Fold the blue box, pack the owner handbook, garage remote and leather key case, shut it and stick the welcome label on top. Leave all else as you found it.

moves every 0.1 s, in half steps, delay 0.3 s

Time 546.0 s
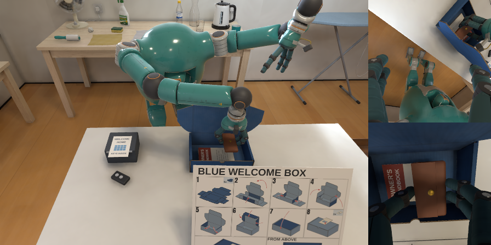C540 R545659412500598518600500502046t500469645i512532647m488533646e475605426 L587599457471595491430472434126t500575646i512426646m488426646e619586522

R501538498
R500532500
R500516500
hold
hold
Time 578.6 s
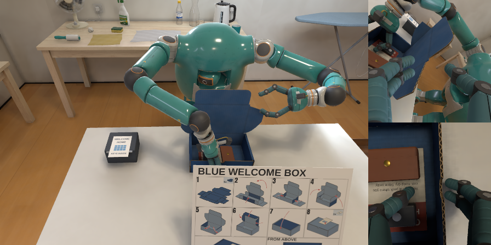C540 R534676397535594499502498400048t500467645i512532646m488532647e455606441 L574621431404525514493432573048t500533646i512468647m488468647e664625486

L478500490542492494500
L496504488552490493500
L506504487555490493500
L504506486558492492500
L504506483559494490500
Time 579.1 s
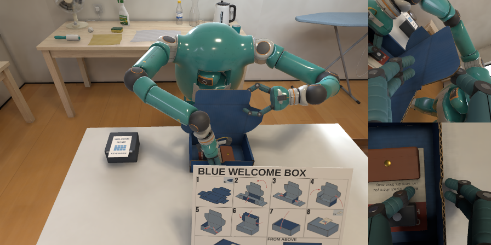C540 R534676397535594499502498400048t500467645i512532646m488532647e455606441 L559620430404525514488420559048t500533646i512468647m488468647e660625479

L505510482560498489500
Rt500499501 L506514483561498487500m500501500e485484476
L506518483559500486500e483482475
L507522485559500483500e480492475
L507528485560502482500e475500472
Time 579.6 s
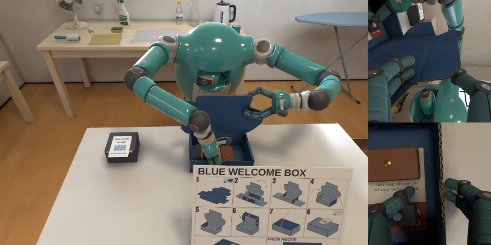C540 R534676397535594499502498400048t500467646i512532646m488532647e455606441 L560621427405524521478403510049t500533646i512468647m488467647e657622474

L508536488557506482500t500498499e472502470
L505538492547508483500m500495500
L503514499508502495500m500492501
L500486507467496510500t500495499m500490501
L501474510448496518500m500490502
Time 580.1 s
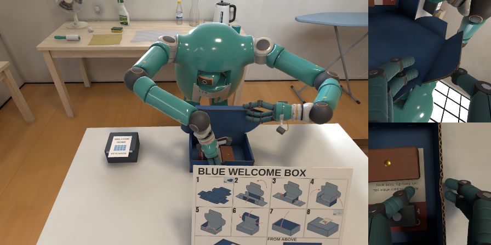C540 R534676397535594499502498400048t500467645i512532646m488532647e455606441 L561626423408523533465413465047t500535646i512468647m488474646e651620467

L503478509442500520500m500492501
L509486508442504520500t500496500
Rt500499502 L515492507442508520500m500498500
L516494505444510521500m500503500e513514520
L513494506445510519500t500501500m500504500
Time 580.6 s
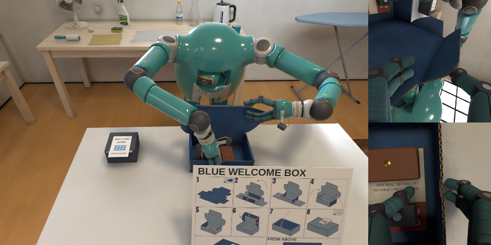C540 R534676397535594499502498400048t500467645i512532646m488532647e455606441 L561624425407524529471406484050t500533645i512468647m488465647e654621471

Rt500498501 L515494507445510519500t500502501m500504500
L521496509448510518500
L549498506462506514500t500502500
L582498503478502507500
L600500503494498501500
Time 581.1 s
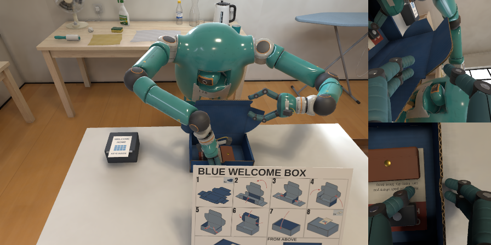C540 R534676397535594499502498400048t500467646i512532646m488532647e455606441 L565622427405520525490408538047t500532645i512468647m488466647e658625476

L598502504507494497500
L569506504523482491500e534462551
L537510505536468485500e537444560
L519510508543462482500
L513510509545460482500
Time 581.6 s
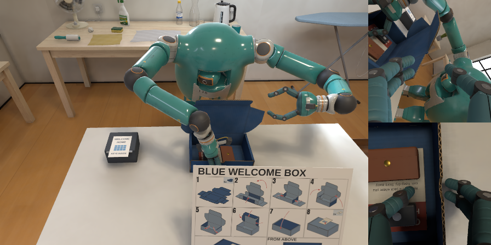C540 R534676397535594499502498400048t500467646i512532646m488532647e455606441 L583621429404519522496416554049t500533645i512468647m488467647e664624486

L515508507544460481500
L513510506544462481500
Rt500498501 L513510506543462482500
L513508506543460482500
L513508506543462482500
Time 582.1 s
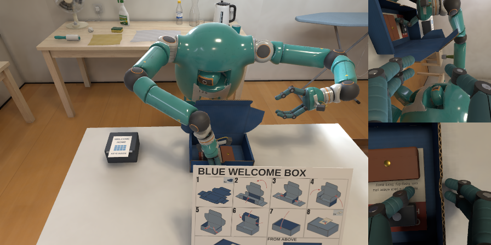C540 R534676397535594499502498400048t500467646i512532646m488532647e455606441 L592624431405531498469406512049t500534645i512468647m488467647e673606502

L510508507543462482500
L511508505542462480500
L511508505542460480500
L508508505543460482500
L501510506541464484500e503510492
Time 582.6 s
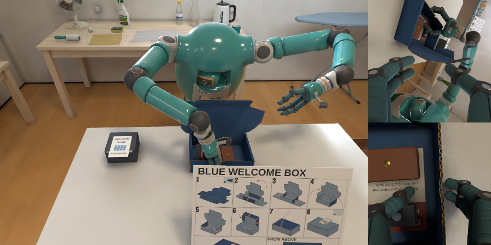C540 R534676397535594499502498400048t500467645i512532646m488532647e455606441 L595626432415549483458416466049t500534645i512468647m488467647e671585512

L479514503532474487500e523580468
L456516498520482491500e526620445
L460514495513488494500
L476504494
L495502497
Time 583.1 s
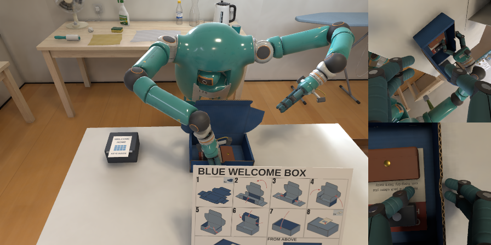C540 R534676397535594499502498400048t500467645i512532646m488532647e455606441 L595629435434572479465446424049t500534645i512468647m488467647e671586511

L501502498500498500500
L501502498
hold
hold
Rt500499501
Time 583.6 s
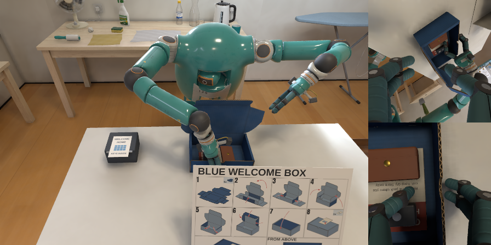C540 R534676397535594499502498400048t500467645i512532646m488532647e455606441 L590631434437575480468451419049t500534645i512468647m488467647e672598505

hold
L501502496
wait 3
L469512492503500502500
L438524489506502502500
L425528487506504499500
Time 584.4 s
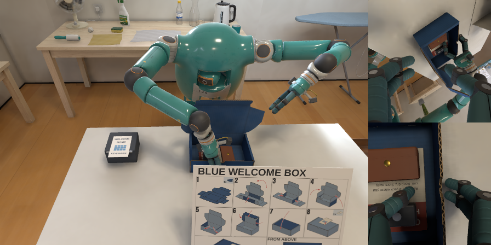C540 R534676397535594499502498400048t500467645i512532646m488532647e455606441 L590631434437575479468451419049t500534645i512468647m488467647e672598505

L429524488503506499500
L453514491491522499500
Rt500498502 L479506491478542497500
L492500490471552498500
L494500491469554499500
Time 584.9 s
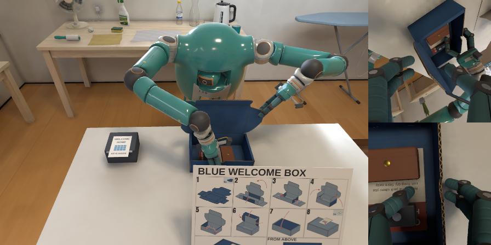C540 R534676397535594499502498400048t500467645i512532646m488532647e455606441 L576636432436575483466453418049t500534645i512468647m488467647e668611489

L495500490469554499500
L496500488471552500500
Rt500498501 L495500482475554503500
L494502480478556505500i500503499
L491502477481558507500
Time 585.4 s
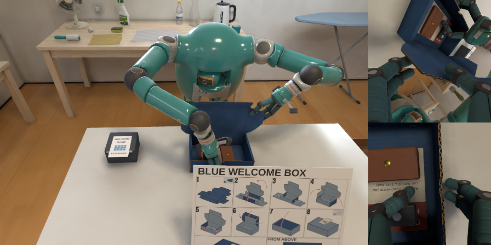C540 R534676397535594499502498400048t500467646i512532646m488532647e455606441 L573636431433574494438439451049t500534645i512467647m488467647e663619482

L491502477481558507500t500499500i500504499
L486502477483558508500i500505499
L484504477485558509500
L477504480486556510500
L470504483489550510500i500505500
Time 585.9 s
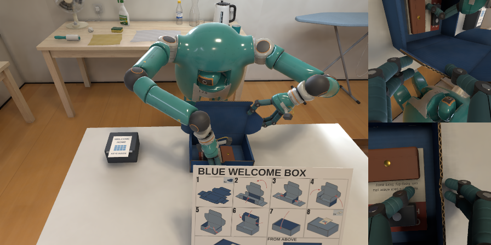C540 R534676397535594499502498400048t500467646i512532646m488532647e455606441 L571636427432571517429430506050t500534645i512466647m488467647e653626470

L458502487490540508500e448486459
L453502491492524505500e463476469
L491502496501494498500e509486504
L533502500507466493500
L544500505510452492500
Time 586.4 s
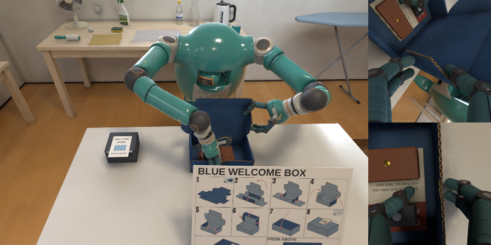C540 R534676397535594499502498400048t500467646i512532646m488532647e455606441 L564636423439568541448427544047t500533645i512469646m488467647e637626457

L531500508511450490500i500501500
L521500509513450492500t500501500i500501500
L522498507512452493500i500499500e545496544
L537486502510456495500i500498500
L550474499509464494500
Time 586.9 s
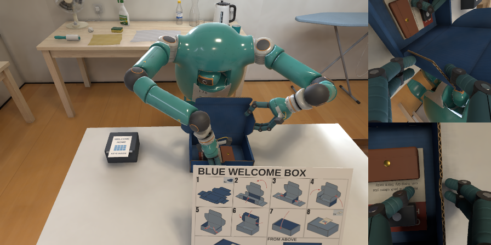C540 R534676397535594499502498400048t500467645i512532646m488532647e455606441 L567636423435570529436428528047t500533645i512470646m488467647e647623464

L564462496508470495500
L566460493507476497500i500499500
L545474493504486498500
hold
hold
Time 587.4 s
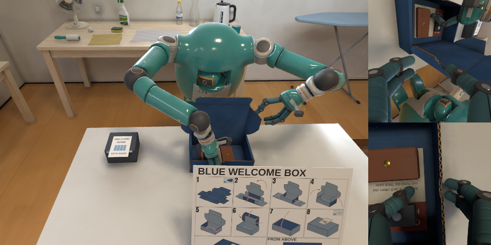C540 R534676397535594499502498400048t500467646i512532646m488532647e455606441 L579631424432573507427432491048t500533645i512469646m488467647e659618476

hold
R496486502t500493501i500504501m500504500 L513502509484502521500t500504500i500495500m500496500
R495450504497500505500t500488501i500508501m500508500 L525502521468504539500t500508500i500492500m500493500
R487420501t500491500i500507500 L529502529462504544500e546526602
R468418501499498502500t500497499 L523500527463506543500e532538590
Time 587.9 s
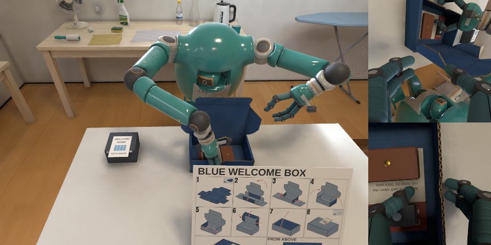C540 R534676397535594499502498400048t500467646i512532646m488532647e455606441 L585627424432573504427433486048t500533645i512468646m488467647e662615479

R443432499t500501499 L506502520468504539500i500498500
R423444498 L485504516474504533500
R410452499495492497500t500501500e427476536 L465502510484504521500
R406452501487480491500e417480546 L453500503495502508500
R410458506478464483500e412492555 L462500499499500502500
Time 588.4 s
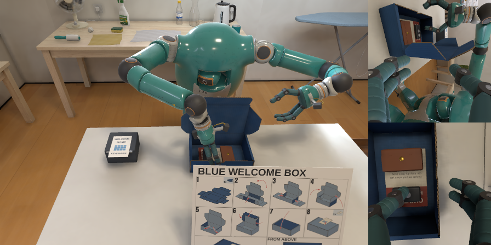C540 R527659397533594498503497400065t500458646i512540646m488540647e448597443 L589627429410542489457411513063t500541645i512461646m488461647e671625501

R417464510469450478500e409510563
R423468512464444474500e419518562
R429470511463442476500e433518559 L500502500
R430472512461440475500e445514555
R432476513461440475500
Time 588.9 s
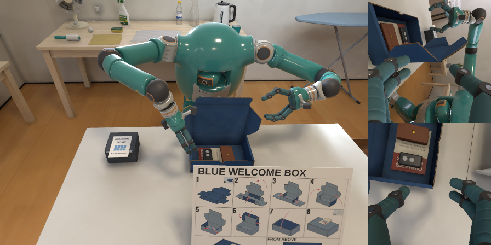C540 R503646398545589493526479406064t500459646i512540646m488540647e426595457 L581627431406532487466408521063t500541645i512461646m488461647e669631501

R441476521457444474500
R453478532453448474500
R469482547448452473500
R483488558443460475500
R495492556448470478500
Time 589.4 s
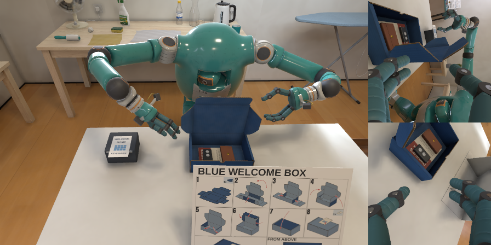C540 R487639402567574495557445440064t500459646i512540646m488540647e411599472 L581627431406532487466408520063t500541645i512461646m488461647e669631501

R503496547460478484500
R505498539468484486500
R504498538469486485500
R505500532474488488500e491496528
R506500523481490492500e492518516
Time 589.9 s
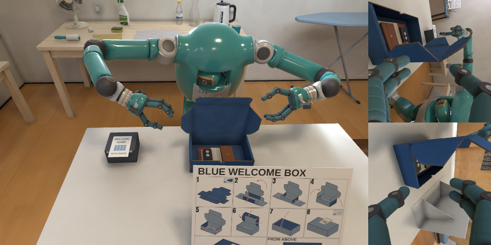C540 R482634417585553491553415499064t500459646i512540646m488540647e402597489 L581627431406532487466408520063t500541645i512461646m488461647e669631501

R504500517487492494500e491526513
R502500516488494492500e492526512
R504500517488494492500e492520516
R506498516487494494500e493518515
R506498516487494494500e493518515
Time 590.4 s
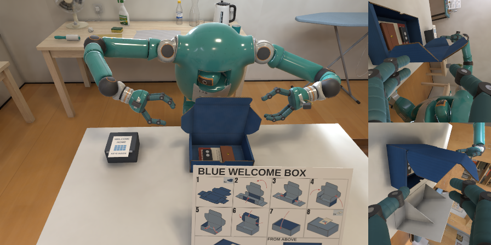C540 R484633424590542490543413522064t500459646i512540646m488540647e399597497 L581627431406532487466408520063t500541645i512461646m488461647e669631501

R505498515487494494500e493518515
R504500517487494494500e495520511
R516500515489494495500e496526507
R540500512492496497500e498542492
R546498506e503544485 Le498500499
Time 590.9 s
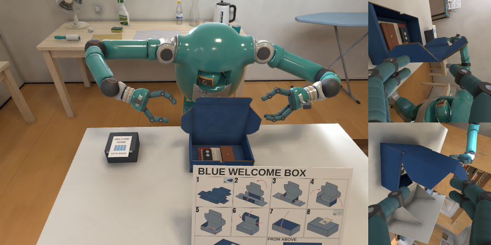C540 R485633429593535490536414535064t500459646i512540646m488540647e398602500 L581627431406532487466408520063t500541645i512461646m488461647e669631501

R527498503498500499500e503524488
Le500496500
hold
R500500500
hold
